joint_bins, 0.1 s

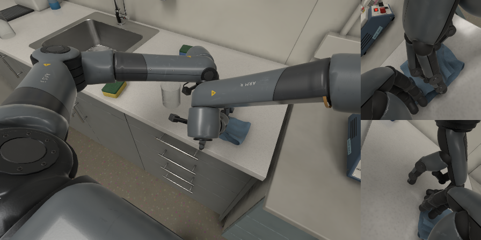R joints 108 12 -108 88 -114 63 -66, 476 130 23, 4 -1 -100, 100 -5 4, 96, tips 17 -11 123, 29 104 124, 6 105 124, -13 41 67. L joints 55 62 -65 102 89 -52 -44, 584 156 22, 17 15 -97, -8 99 14, 36, tips 16 -21 123, 26 -73 125, 6 -73 125, -13 -41 66. Torso joints 717. Camera 115 38 555, 54 31 -79, 50 -87 0

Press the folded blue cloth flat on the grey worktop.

128 128 128 129 127 128 130 254 128 128 128 128 128 128 128 128 128 128 128 128 128 128 128 128 128 128 128 98 128 128 128 128 128 128 128 128 128 128 128 128 128
